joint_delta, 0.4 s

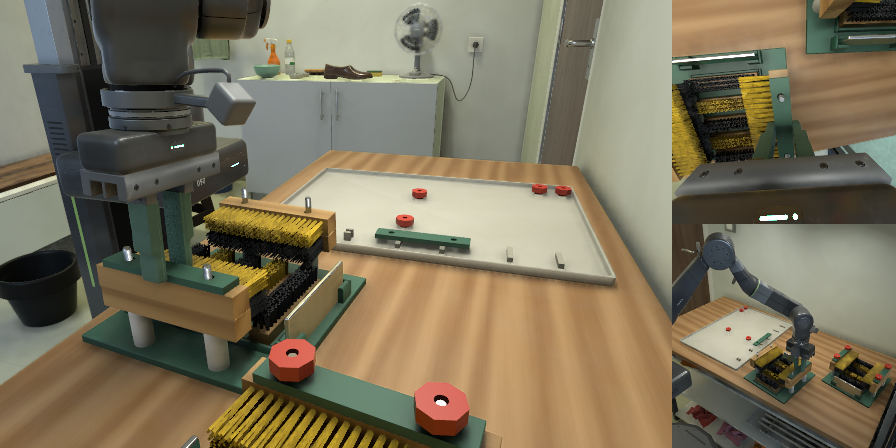R joints 46 53 69 -3 56 -39, 425 -491 110, 0 -6 -100, -9 -99 6, 23. Torso joints 435. Base. Camera 693 -799 301, -30 88 -38, 95 32 -1

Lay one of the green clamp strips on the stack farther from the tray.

R499501500500500501511 B500500500
